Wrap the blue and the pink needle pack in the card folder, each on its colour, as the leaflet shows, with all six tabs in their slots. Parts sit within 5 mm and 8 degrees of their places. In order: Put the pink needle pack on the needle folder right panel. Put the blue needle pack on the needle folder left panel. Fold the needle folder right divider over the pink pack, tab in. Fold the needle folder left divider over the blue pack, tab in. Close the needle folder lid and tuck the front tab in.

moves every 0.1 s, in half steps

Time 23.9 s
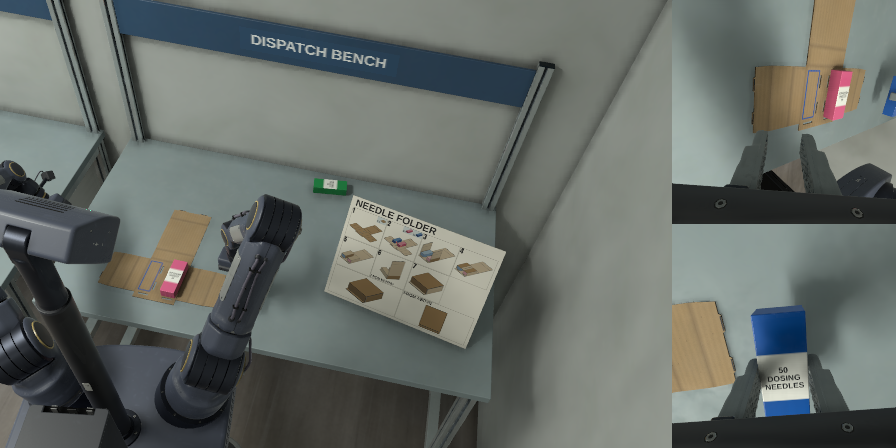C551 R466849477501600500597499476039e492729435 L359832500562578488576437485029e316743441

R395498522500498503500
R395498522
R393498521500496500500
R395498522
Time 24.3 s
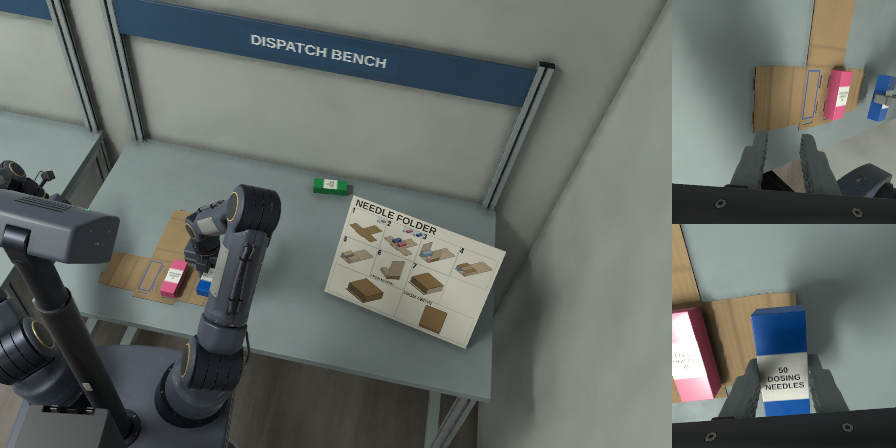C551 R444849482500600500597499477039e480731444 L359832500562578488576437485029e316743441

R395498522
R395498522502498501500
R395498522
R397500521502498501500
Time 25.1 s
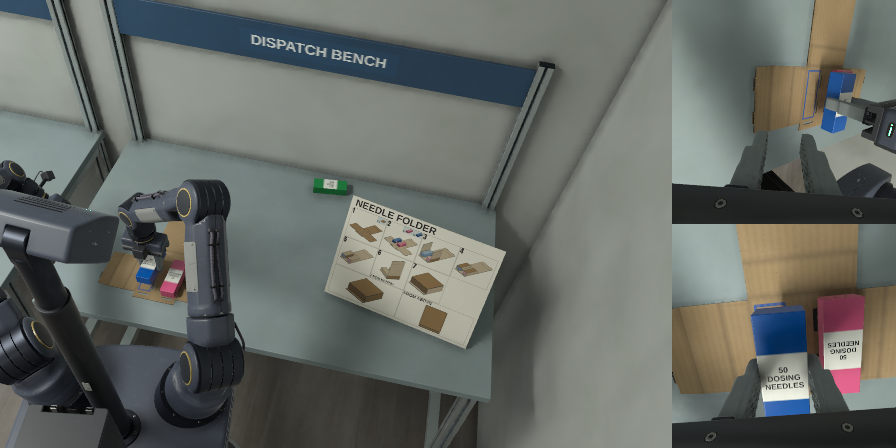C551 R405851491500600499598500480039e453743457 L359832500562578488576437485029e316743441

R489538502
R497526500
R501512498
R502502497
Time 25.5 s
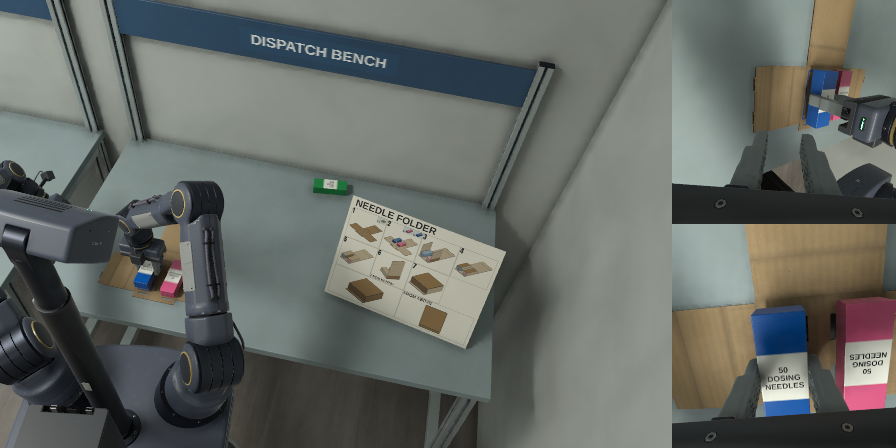C551 R402858491500600500598500480039e450747460 L359832500562578488576437485029e316743441

hold
hold
R502506497
R502512497
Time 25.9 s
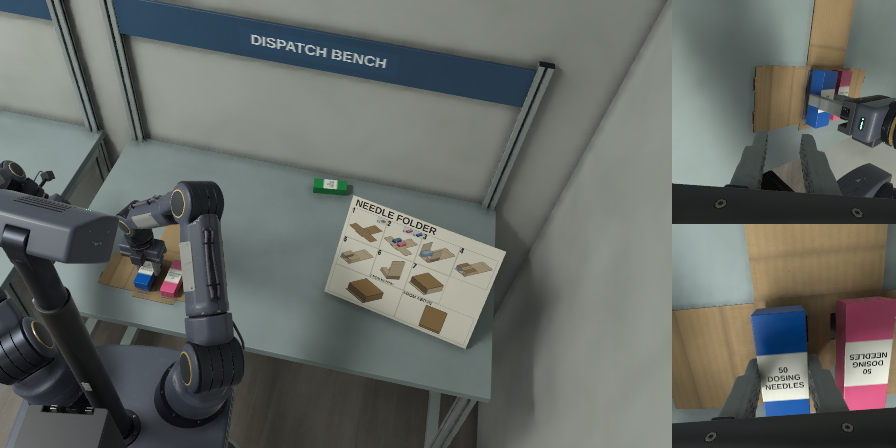C551 R402858491500600500598500481039e450747460 L359832500562578488576437485029e316743441

R504514498
R504512498500500500518
R502508497
hold
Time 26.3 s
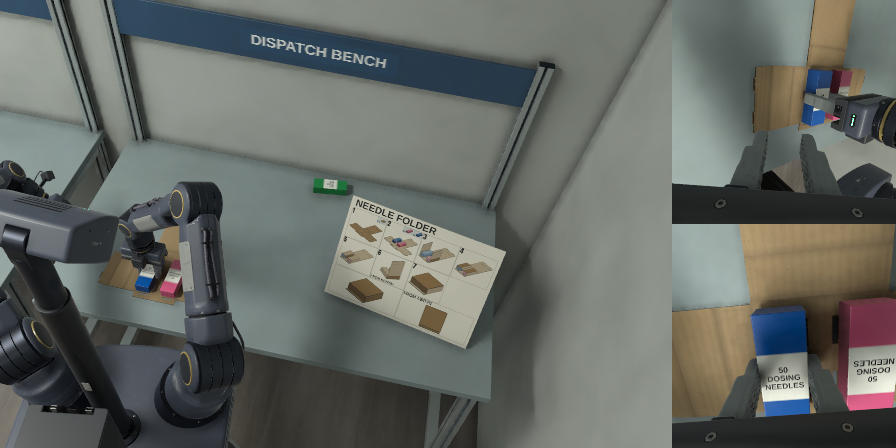C551 R402862491500600500598500481039e450748460 L359832500562578488576437485029e316743441

hold
hold
hold
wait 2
R501482498 L515504496
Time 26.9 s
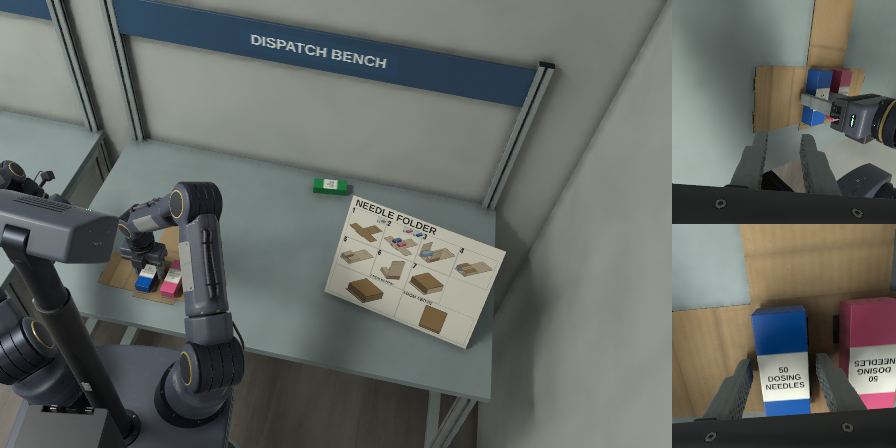C551 R402862491500600500598500481057e449748460 L359832500562578488576437485029e316743441

R504464498 L532512491
R514446495 L555526486
R528440493499500502523 L575536483
R557454490500500503500 L589542481
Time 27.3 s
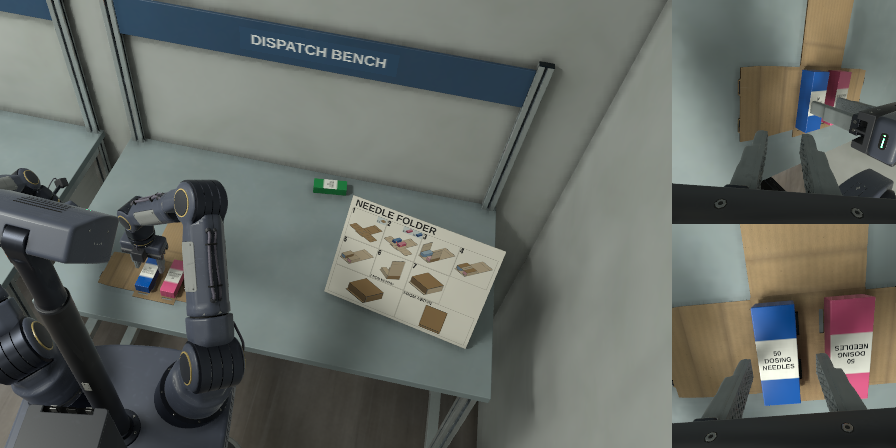C551 R405852490500600500598500481057e454742457 L369838497562578488576437485029e318744444

R583480484500500503500 L594544480
R600498479500500503500 L594546480
R608506478500500503500 L590546479
R608510478500500503500e580488479 L577548483
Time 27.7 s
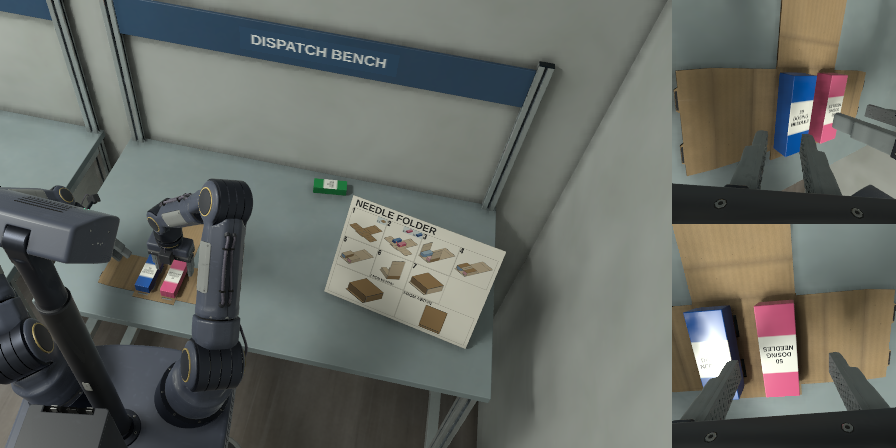C551 R421850487498600501598502481080e469736451 L387847494562578488576437485029e323748452

R603514479499500504500e576494481 L559546487
R583524482e554502490 L536538492
R561534485500500503500 L516526495
R533534492 L504512498
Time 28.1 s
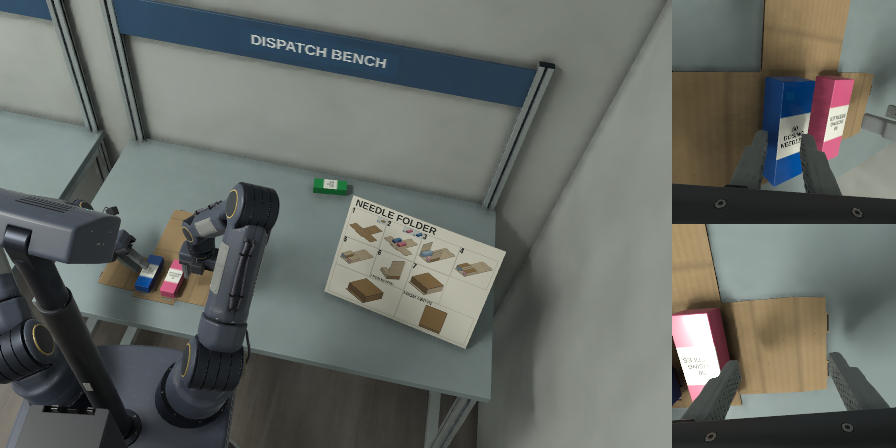C551 R441854483495600500598505481080e481736449 L398856492562578488576437485029e326753458

R515526496 L501502498
R502514497
hold
hold
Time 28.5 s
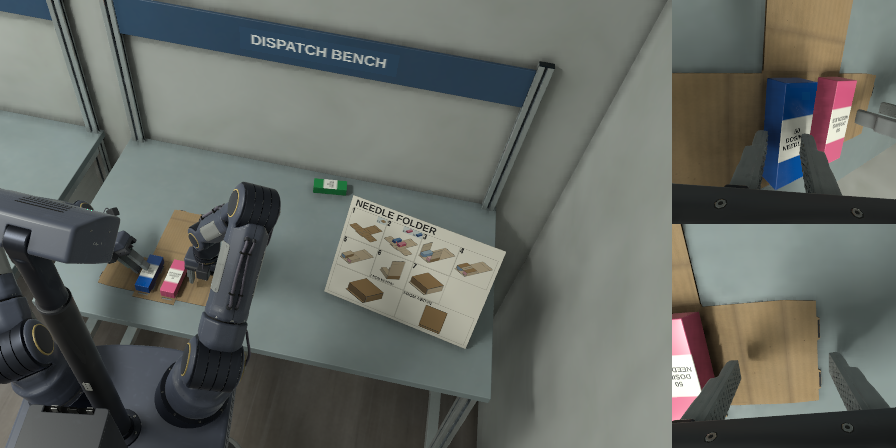C551 R444859483494600501598506481080e481737450 L398857492562578488576437485029e327753459

hold
R500514500 L504508498
R497528500501500498500 L507514498
R497528500 L507514498
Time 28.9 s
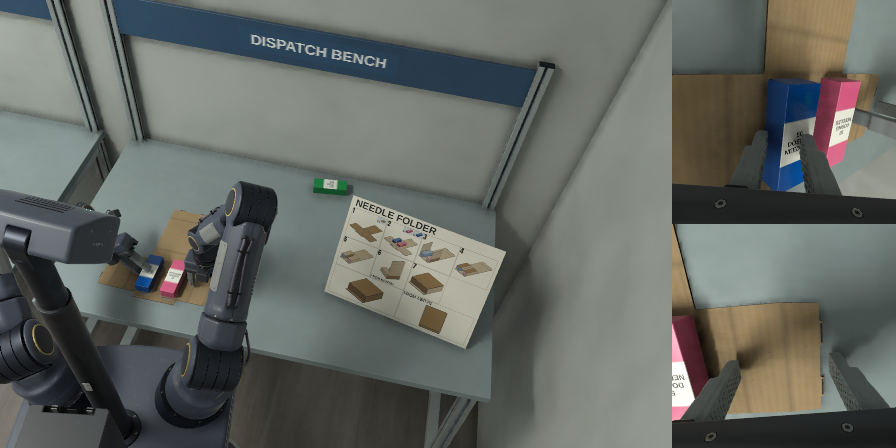C551 R443863483495600501598505481080e480739452 L399859491562578488576437485029e327755460

R498516499 L504510498
R496508499 L502508497
R493504500 L502510497
R488504499 L502510497500500500500
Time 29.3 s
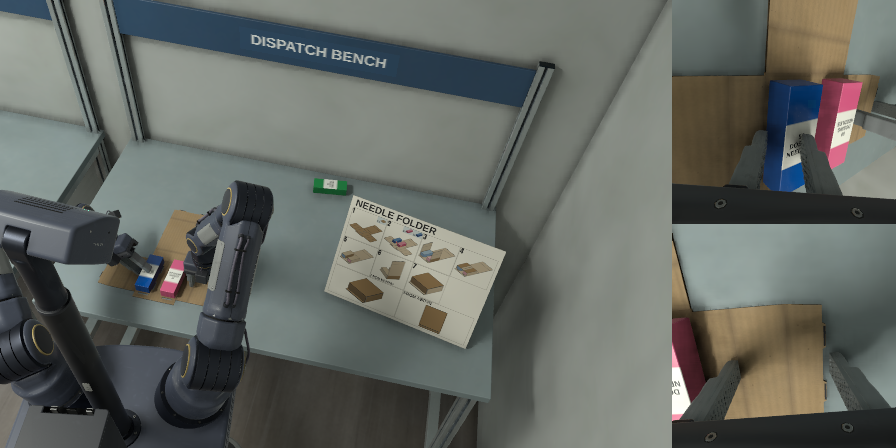C551 R443864483497600501598503481081e477740454 L399859492562577488576437485030e327756460

R484502501
hold
R493500500
R496494499
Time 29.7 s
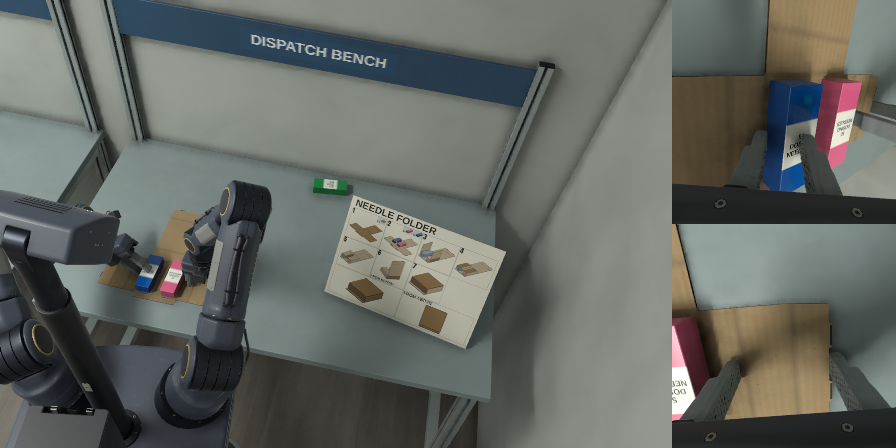C551 R442864483497600501598503481081e476740454 L399859492563577488575436485030e326756460

R496488499
R493480500
R493476500
R490472500
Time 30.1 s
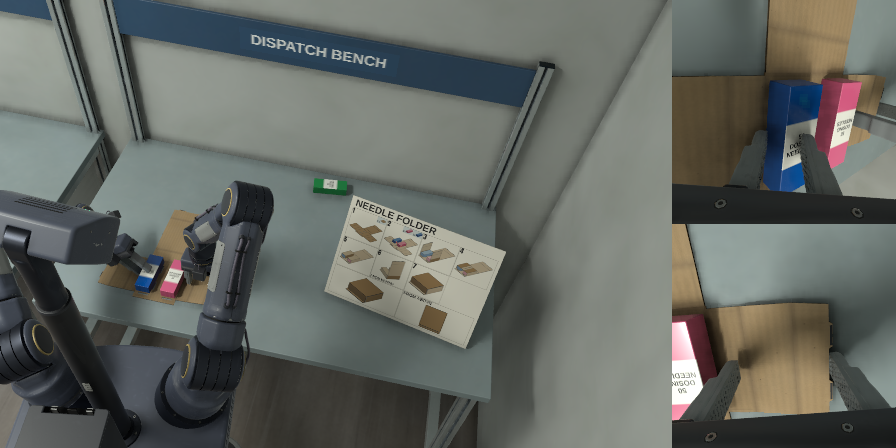C551 R442860483496600501598504481081e478738453 L399859492563577488575436485030e326756460

R487470501
R484472501
R482472501
R476472502
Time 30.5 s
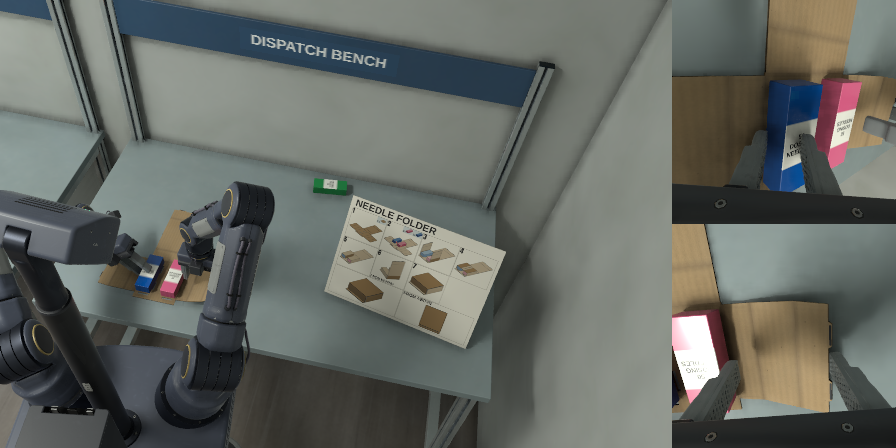C551 R440855484497600501598503481082e478736450 L399859492563577488575436485030e326756460

R473474503
R472476504
R476480502
R502494497
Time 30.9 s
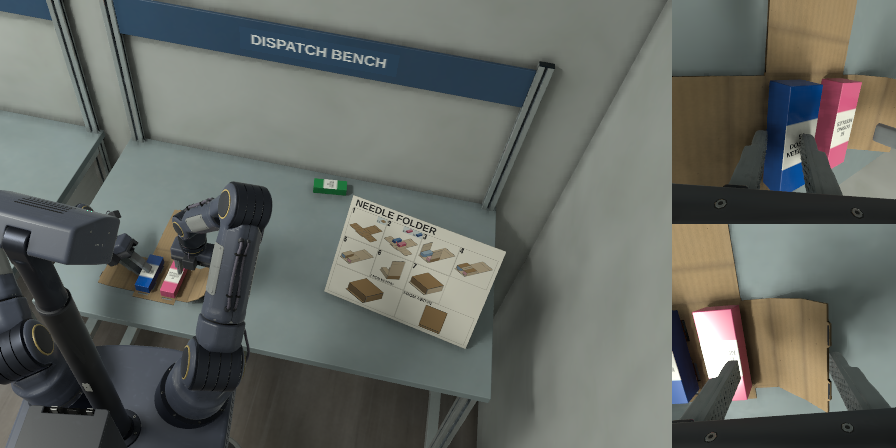C551 R436850484497600501598503481081e477734448 L399859492563577488575436485030e326756460

R528510493
R539532491
R532546494
R516552495
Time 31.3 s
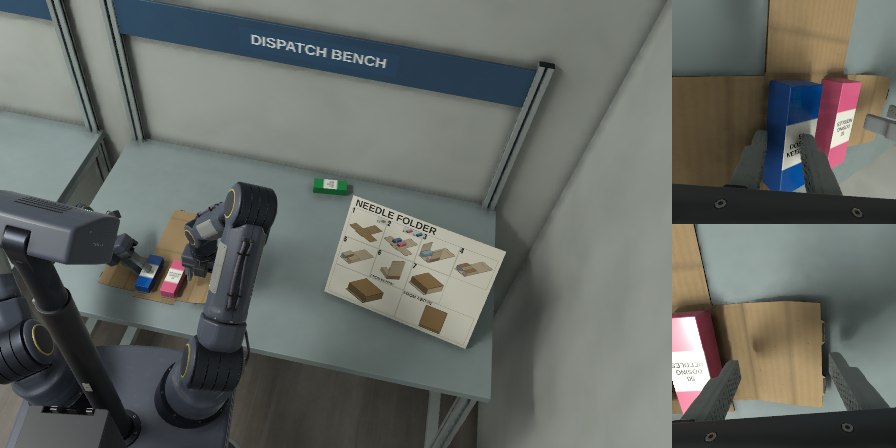C551 R443858483495600501598505481080e480736449 L399859492563577488575436485030e326756460

R505548496
R494530498
R489510502
R489488502e503500500
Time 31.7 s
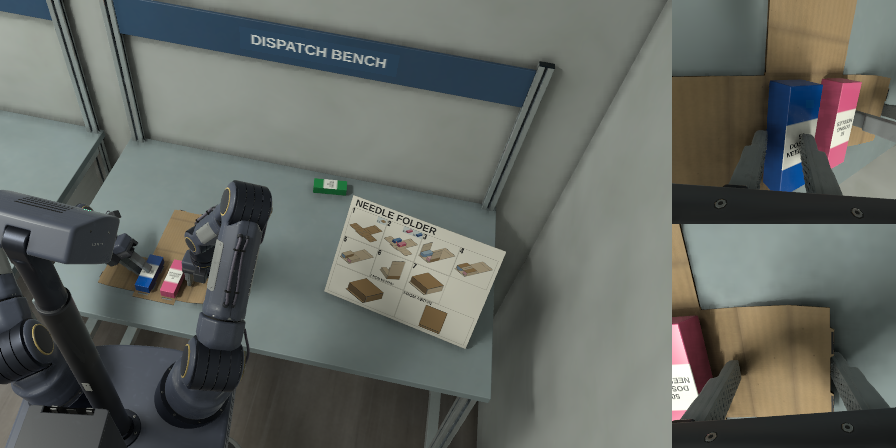C551 R442863483495600501598505481080e477739454 L399859492563577488575436485030e326756460

R493476500
R490464500
R484458501
R478458503
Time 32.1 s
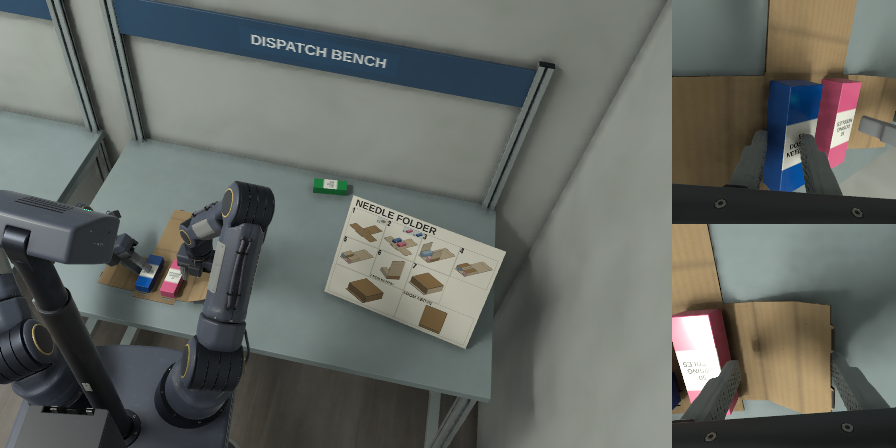C551 R439855484495600501598505481080e478736450 L399859492563577488575436485030e326756460

R475464504
R472468504
R472478504500500500460
R483512503499500494460
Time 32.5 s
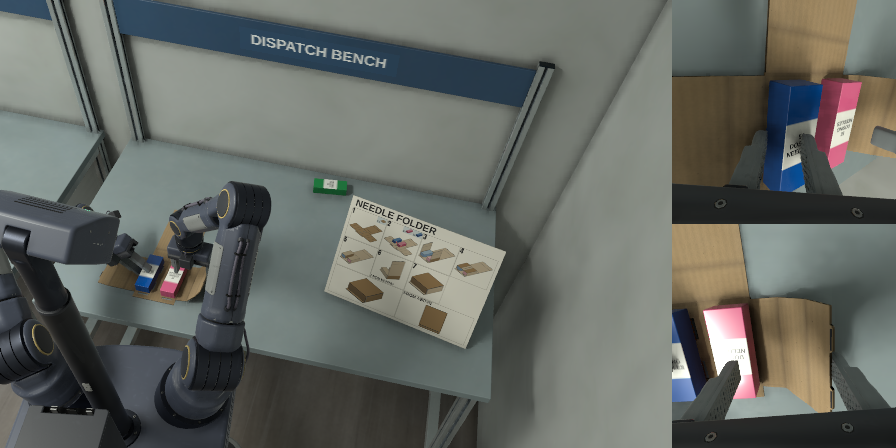C551 R434850485496600501598504481081e476734448 L399859492563577488575436485030e326756460

R494540501499500492460
R500536500499500494500
R498516499501500498460
R496514499500500500460
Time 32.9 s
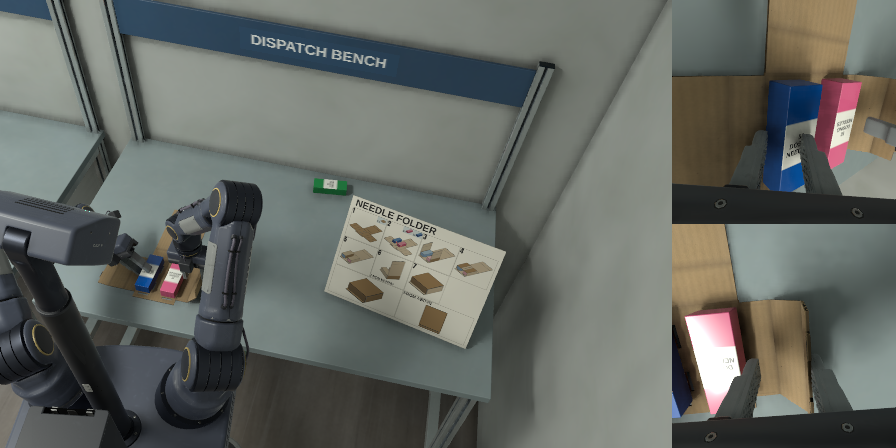C551 R435854485503600500598497480043e472736451 L399859492563577488576436485030e326756460

R484512501501498506460
R484514501501498508460
hold
hold
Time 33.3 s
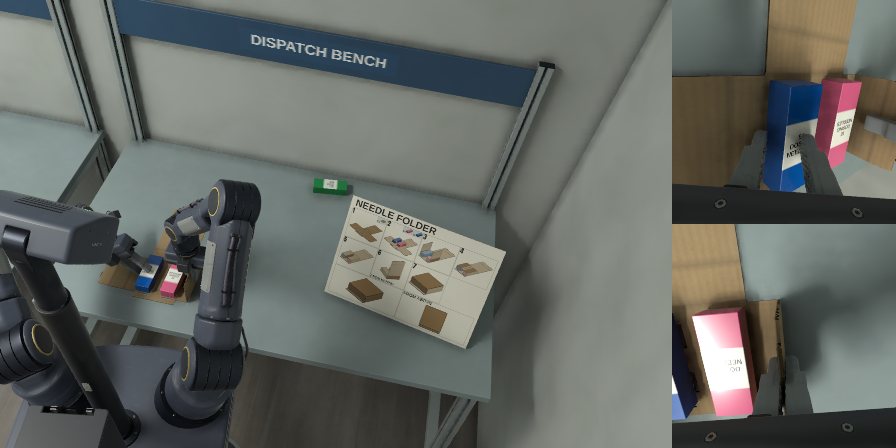C551 R433856485501600500598499481003e471737452 L399859492563577488575436485030e326756460

hold
R496486499
R493472500
R484468501
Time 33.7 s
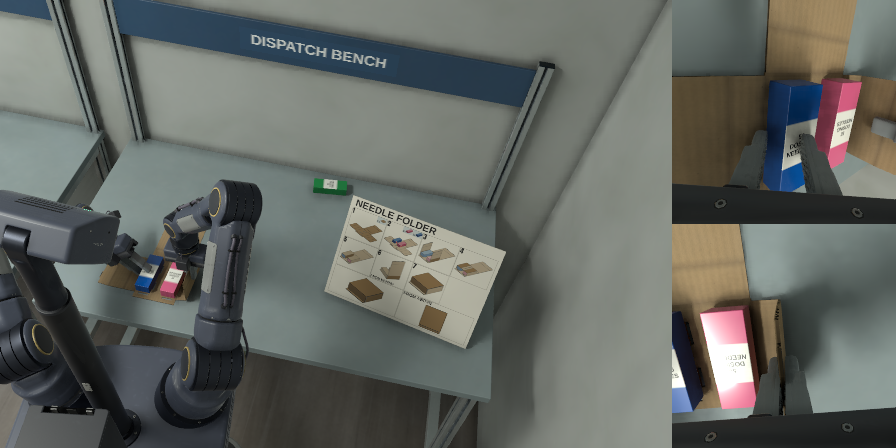C551 R433852485501600500598499481002e472736451 L399859492563577488575436485030e326756460

R478470503
R469474505
R465482504502500501528
R475490504
